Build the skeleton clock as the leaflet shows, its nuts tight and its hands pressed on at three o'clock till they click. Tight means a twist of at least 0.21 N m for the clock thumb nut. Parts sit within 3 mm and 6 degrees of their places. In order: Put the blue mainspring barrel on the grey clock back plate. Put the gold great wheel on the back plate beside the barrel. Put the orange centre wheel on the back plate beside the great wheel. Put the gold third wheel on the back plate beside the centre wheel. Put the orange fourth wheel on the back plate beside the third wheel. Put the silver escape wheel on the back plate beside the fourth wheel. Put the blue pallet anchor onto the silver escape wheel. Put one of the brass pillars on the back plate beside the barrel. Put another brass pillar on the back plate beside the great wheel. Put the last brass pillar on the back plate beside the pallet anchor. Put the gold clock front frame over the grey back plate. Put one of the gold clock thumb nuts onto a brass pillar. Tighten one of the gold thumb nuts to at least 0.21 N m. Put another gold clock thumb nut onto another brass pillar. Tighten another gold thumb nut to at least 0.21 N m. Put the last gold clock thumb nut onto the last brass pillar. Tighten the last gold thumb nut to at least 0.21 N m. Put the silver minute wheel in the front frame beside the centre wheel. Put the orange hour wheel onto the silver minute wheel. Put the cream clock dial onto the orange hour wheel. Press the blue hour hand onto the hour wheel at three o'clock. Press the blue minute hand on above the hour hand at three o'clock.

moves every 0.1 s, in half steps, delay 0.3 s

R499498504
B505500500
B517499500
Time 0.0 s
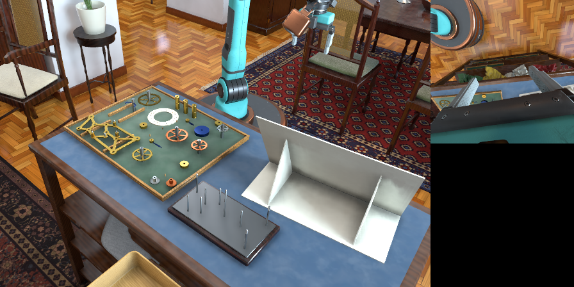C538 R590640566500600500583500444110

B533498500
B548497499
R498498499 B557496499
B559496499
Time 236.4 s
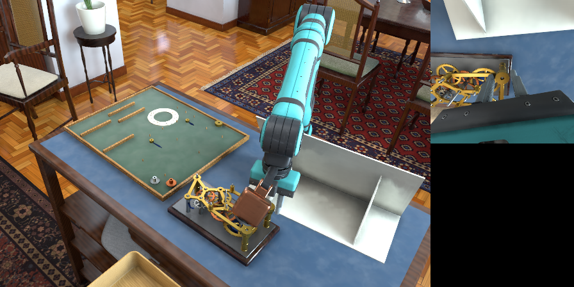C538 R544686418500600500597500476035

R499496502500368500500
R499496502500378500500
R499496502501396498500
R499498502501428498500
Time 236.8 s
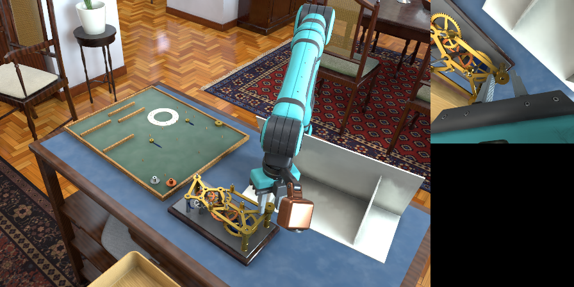C538 R544686418499600500592501540035

hold
hold
R501496503500498500487
hold
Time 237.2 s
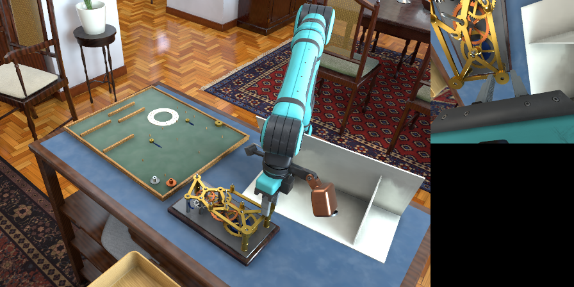C538 R544686418500600500553500585035

hold
hold
hold
R499496504500500500493
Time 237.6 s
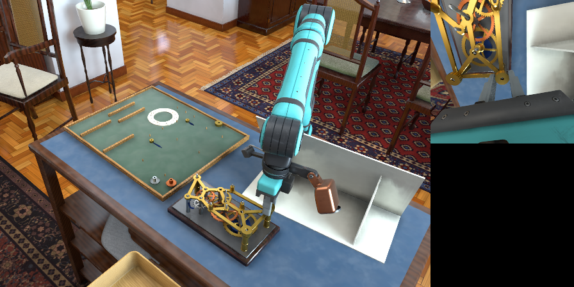C538 R544686418500600500548500588027

R499496504500500500504
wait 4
R501496503500528500500
R501496503500558500500
R501496503500592500500
R499496502498614499500
R499496502498626499500
R499496502498632499500
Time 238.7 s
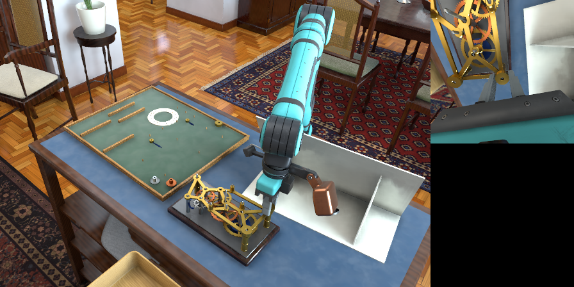C538 R544686418500600500557500582027

R499496502500634500500
R499496502500636500500
R499496502500636500500
R499496502500636500500
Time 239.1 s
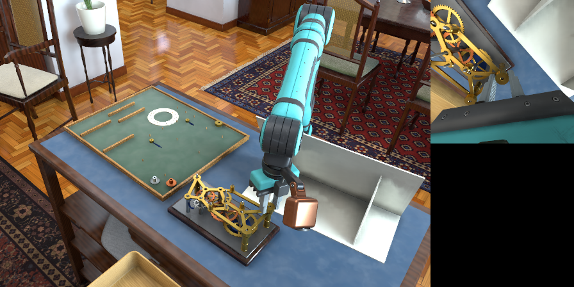C538 R544686418500600500595500532027

R499496502500636500500
R499496502500636500500
R499496502500636500500
R499496504500634500500
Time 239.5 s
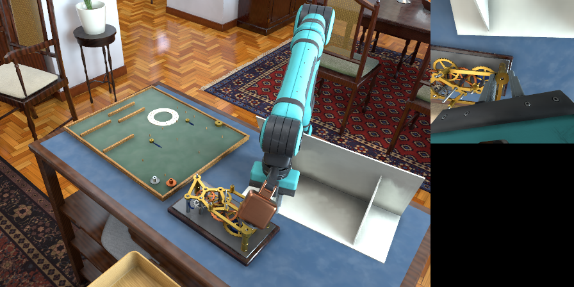C538 R544686418500600500588500452027

R499496504500634500500
R499496504500634500500
R499496504500636500500
R499496504500634500500
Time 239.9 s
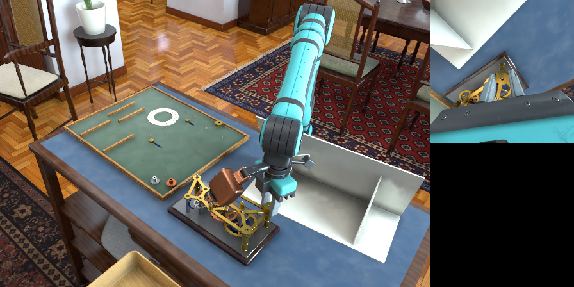C538 R544686418500600500541500409027

R499496504500624500500
R499496504500606500515
R499496504500572500508
hold
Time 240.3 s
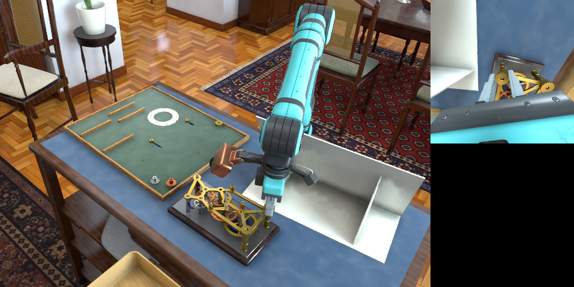C538 R544686418500600500469500405027

hold
R499498502500498500500
R501496503500472500500
R501496503500442500500
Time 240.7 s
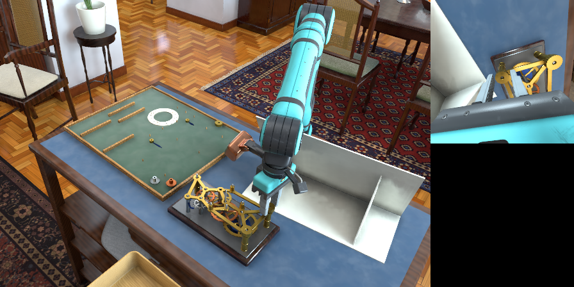C538 R543686418499600500428499430035

R501496503500408500500
R499498502500386500500
R499498502500372500500
R499498502500368500500
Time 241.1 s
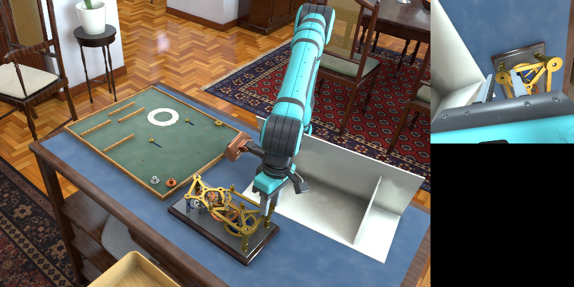C538 R544686418500600500436500423035

R499496502500366500500
R499496502500364500500
R499496502500364500500
R501498504498364499500
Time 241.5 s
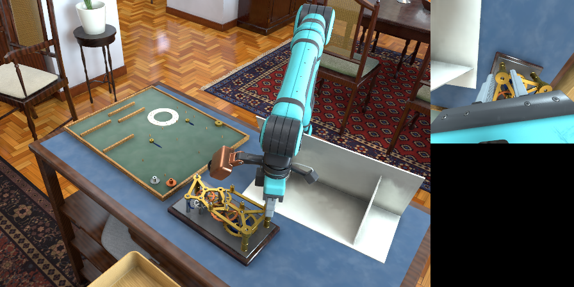C538 R544686418500600500495500400035

R501498504498364499500
R501498504498364499500
R499496502498364499500
R499498502500366500500
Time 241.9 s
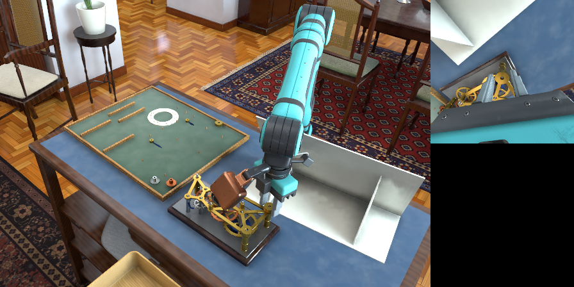C538 R544686418500600501564501423035

R499496502500366500500
R499498502500366500500
R499496502498364499500
R499498502498366499500
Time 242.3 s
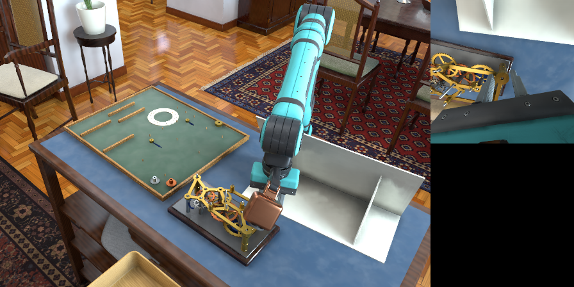C538 R544686418500600500599500486035

R499496504500378500500
R499498504500396500500
R499498502500430500500
hold
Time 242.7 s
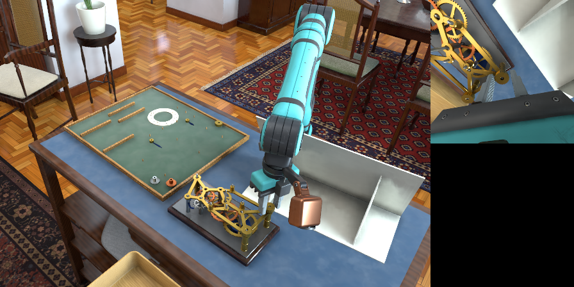C538 R544686418500600500583500556035

R499496502500486500500
R499496502500496500487
hold
hold
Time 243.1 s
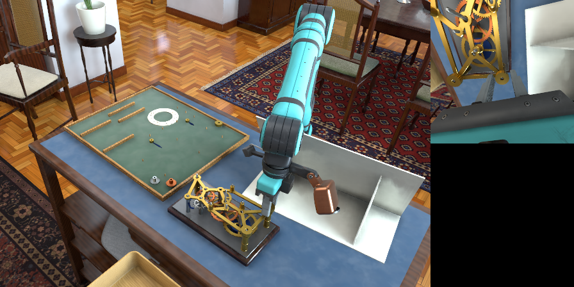C538 R544686418500600500549501587035

hold
hold
R501498503500500500493
hold
R501498503500500500504
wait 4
R499498502501528498500
R499498502501558498500
R499498502501594498500
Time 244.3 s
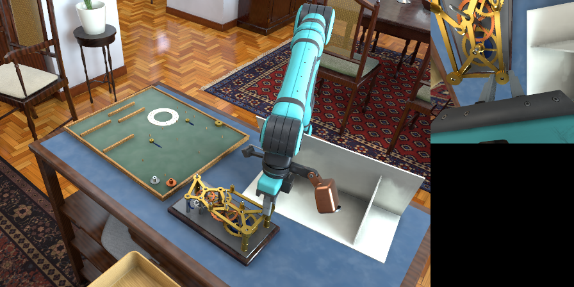C538 R544686418499600500547501588027

R501498503500614500500
R501498503500628500500
R501498503500632500500
R499496502500636500500
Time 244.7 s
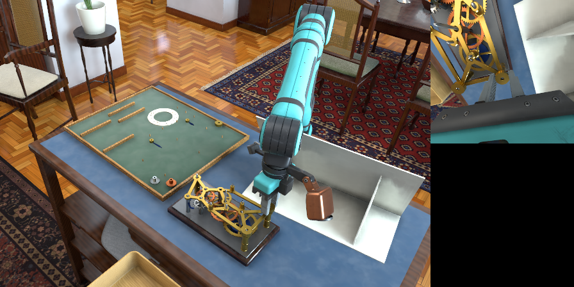C538 R544686418500600500578500563027

R499496502500636500500
R499496502500636500500
R499496502500636500500
R499496502499636502500
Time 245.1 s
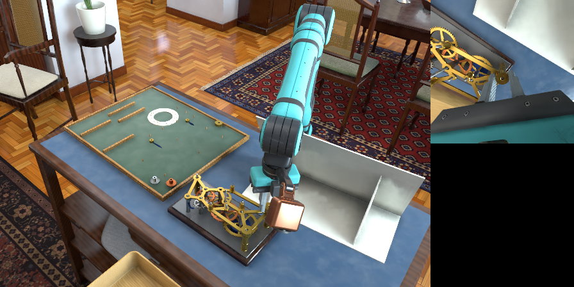C538 R544686418500600500600500495027

R499496502499636502500
R499496502500636500500
R499496502500634500500
R499496502500634500500
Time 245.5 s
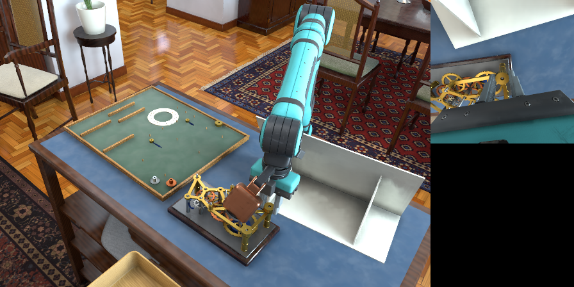C538 R544686418500600500571500429027

R499496504500634500500
R499496504500636500500
R499496504500634500500
R499496504500624500500
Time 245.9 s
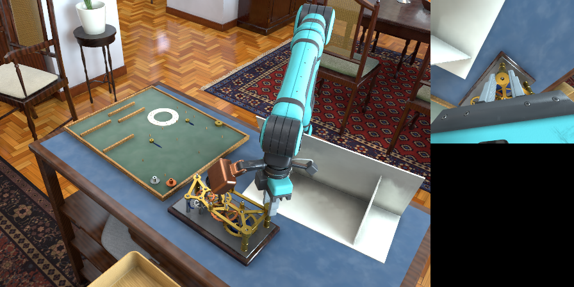C538 R544686418500600500514500401027

R499496504500606500514
R499496504500572500508
hold
hold
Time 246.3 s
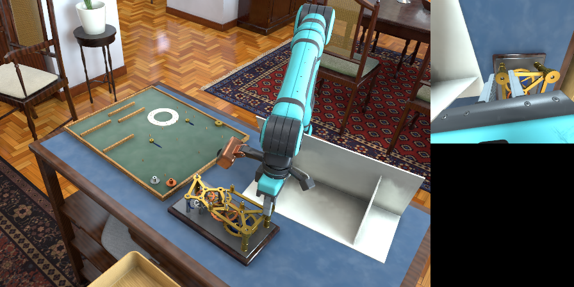C538 R544686418500600500446500416029

R499498502500498500500
R499498502500472500500
R499498502500442500500
R499498502500410500500
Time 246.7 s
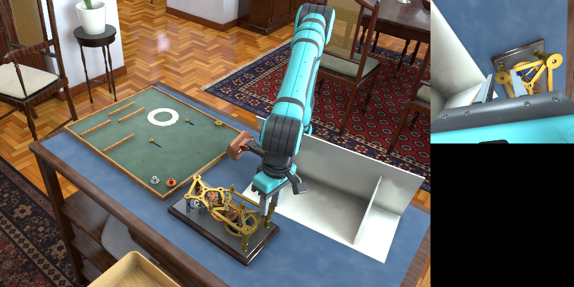C538 R544686418500600500428500431035

R499496502500386500500
R501496503500372500500
R501496503500366500500
R501498503500366500500
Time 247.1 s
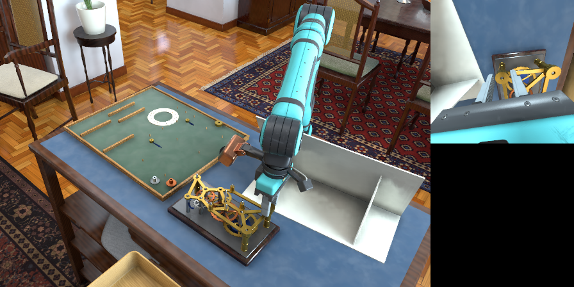C538 R543686418500600500452500412035

R499498502500366500500
R499498504497366501500
R499496504498364499500
R501496504498364499500
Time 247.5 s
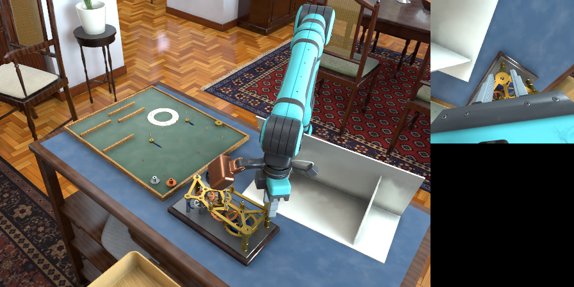C538 R544686418500600500522500402035

R499496502500364500500
R499498502500364500500
R499498502500366500500
R499498502498366499500
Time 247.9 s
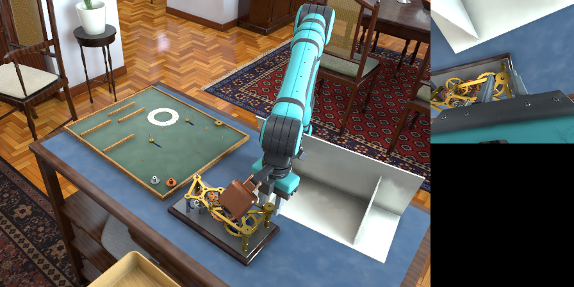C538 R544686418500600500582500443035

R499496502498366499500
R499496504498364499500
R499496504500366500500
R499498502500378500500
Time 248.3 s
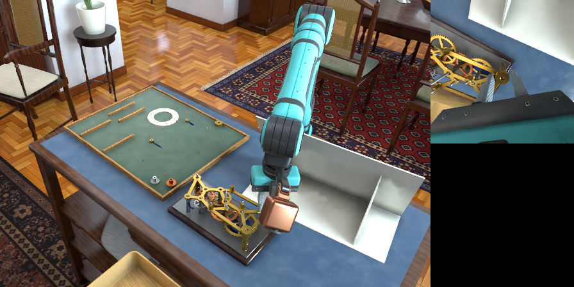C538 R544686418500600500598500521035

R499498502500396500500
R499498502500430500500
hold
R501496503500486500500
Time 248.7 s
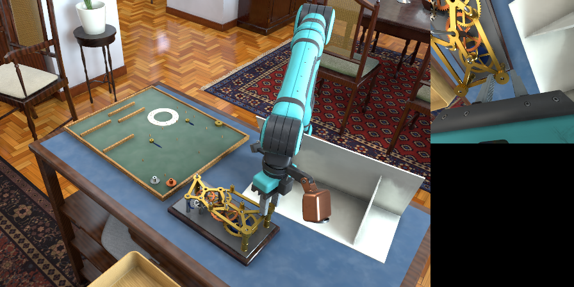C538 R544686418499600500568501574035

R501496503500496500465
hold
hold
hold
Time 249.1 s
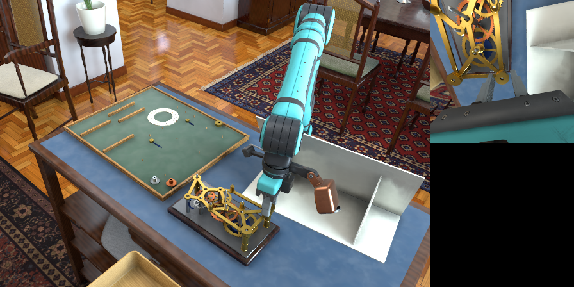C538 R544686418499600500549501587035

R499498502500504500500
R499498502501528498500
R499498502501558498500
R499498502501592498500
R499498502500614500500
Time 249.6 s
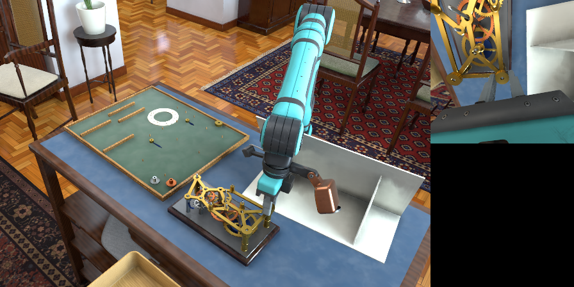C538 R544686418499600500549501587027

R499498502500628500500
R499498502500630500500
R499498502500622500500
R499498502500606500500
